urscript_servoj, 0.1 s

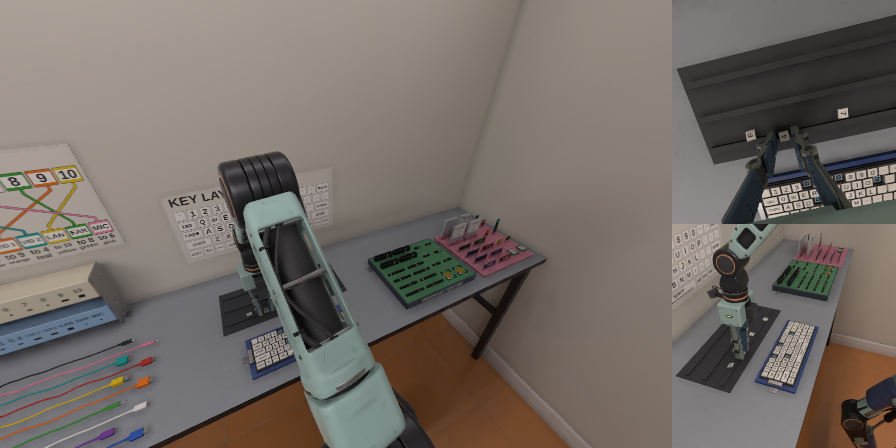R joints 2 47 -2 93 2 41 2, 564 -35 32, -1 0 -100, -12 -99 0, 25. Torso joints 361. Camera -8 84 716, 68 -47 -56, -57 -82 0
servoj([0.0359, 0.8148, -0.0400, 1.6262, 0.0407, 0.7096, 0.0265])
rq_move(209)
set_torso([0.361])

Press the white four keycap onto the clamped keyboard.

servoj([0.0361, 0.8161, -0.0398, 1.6265, 0.0408, 0.7078, 0.0264])
rq_move(234)
